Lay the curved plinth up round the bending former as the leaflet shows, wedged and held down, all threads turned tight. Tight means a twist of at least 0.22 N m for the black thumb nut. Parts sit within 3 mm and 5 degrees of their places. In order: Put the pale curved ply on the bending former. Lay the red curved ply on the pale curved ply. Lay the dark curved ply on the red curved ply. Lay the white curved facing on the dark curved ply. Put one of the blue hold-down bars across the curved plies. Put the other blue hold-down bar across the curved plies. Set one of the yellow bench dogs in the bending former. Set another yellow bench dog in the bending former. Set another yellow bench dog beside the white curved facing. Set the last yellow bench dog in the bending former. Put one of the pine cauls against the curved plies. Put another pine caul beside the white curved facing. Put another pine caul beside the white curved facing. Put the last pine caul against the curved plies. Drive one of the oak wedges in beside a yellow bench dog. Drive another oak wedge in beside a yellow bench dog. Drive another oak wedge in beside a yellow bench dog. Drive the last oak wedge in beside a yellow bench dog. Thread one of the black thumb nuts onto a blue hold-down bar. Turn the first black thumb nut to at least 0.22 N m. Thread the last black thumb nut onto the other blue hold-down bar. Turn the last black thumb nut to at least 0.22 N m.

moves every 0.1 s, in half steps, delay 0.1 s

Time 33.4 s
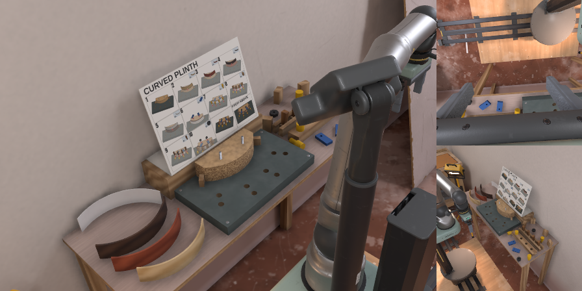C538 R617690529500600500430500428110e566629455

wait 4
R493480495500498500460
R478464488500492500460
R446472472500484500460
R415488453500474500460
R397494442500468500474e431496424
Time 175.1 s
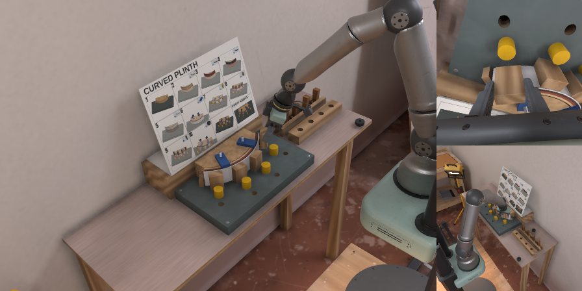C538 R522747573463593506486500401043e610634548

R500514500500500502500
R498528502
R498534502502500502500
R498532500
R498524500
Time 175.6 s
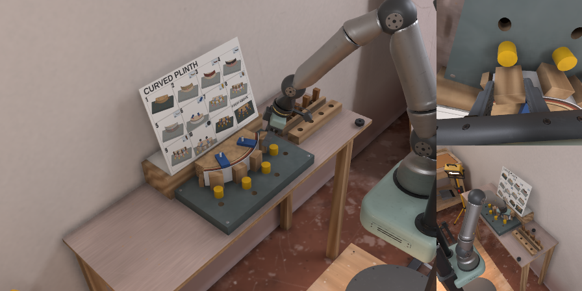C538 R522754573461592506485500401043e606636551

R496514501
R498506500
R500504500
R500502500
hold
hold
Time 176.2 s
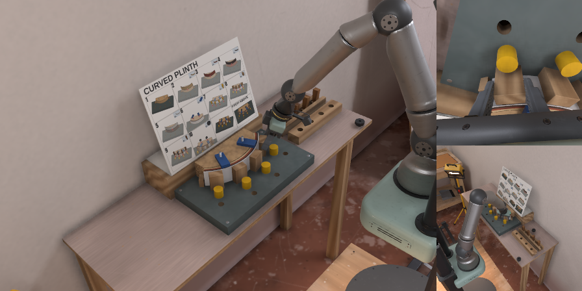C538 R521756573461592506485500401043e605637552

R500500500500500500510
hold
hold
hold
R502488500
R506464499
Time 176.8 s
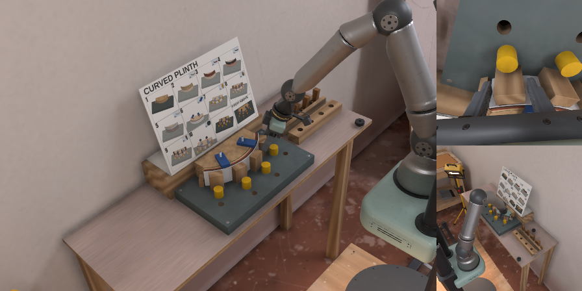C538 R521755573461592506485500401053e606637551

R517438507499506496500
R528420526496516489500
R539428554495526485500
R546456588492534480500
R549490609488540475500
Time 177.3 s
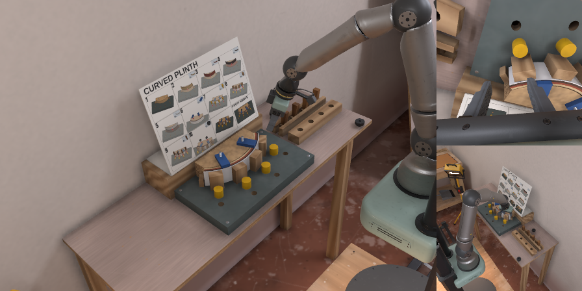C538 R530738584473596508468499405053e614633547

R550516615487544473500
R547532607489544473500
R541544595488542477500
R533542575489534482500
R525530553492522488500
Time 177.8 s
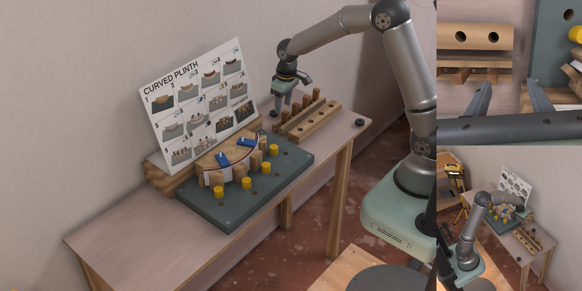C538 R542746611497600502434499425053e604641562

R514516531497512493500
hold
R500502502
R500500500500500500500
hold
R500508500
